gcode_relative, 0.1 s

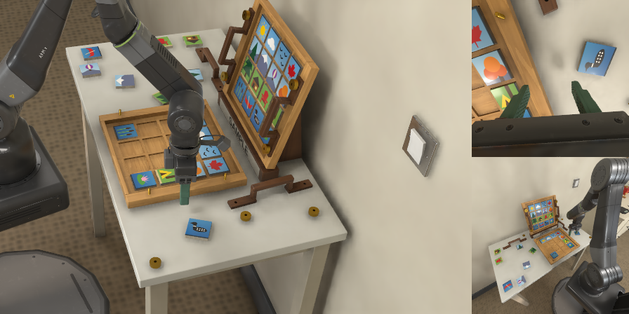R 391 -281 877, 0 0 -100, -41 -91 0, 66. Base. Camera -175 -1270 2019, 43 60 -67, 85 -52 8

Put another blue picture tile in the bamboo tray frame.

G91 G1 X-2.1 Y-20.7 Z-1.1 A-0.1 B0.0 C-3.1 S66.1
